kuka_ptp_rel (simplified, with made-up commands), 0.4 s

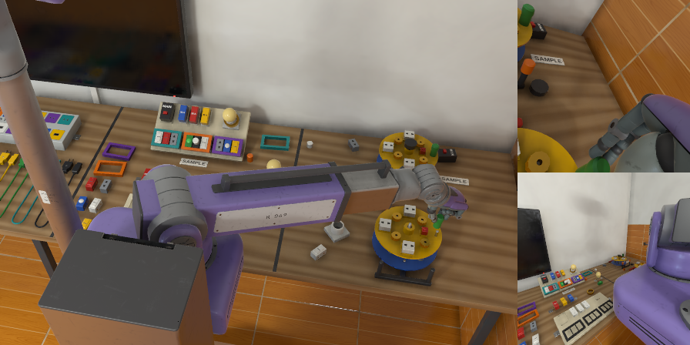R joints 62 80 105 9 -43 -15, 403 -587 157, 0 0 -100, 62 -78 0, 15, tips 15 31 122, 24 59 122, 7 62 123, -8 29 65, -17 31 57. Torso joints 702. Base. Camera -623 -305 1312, 68 13 -72, 19 -98 0

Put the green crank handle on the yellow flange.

PTP_REL {A1 0.59, A2 -0.40, A3 2.7, A4 1.48, A5 -0.03, A6 -2.00}
GRIP(0.2)
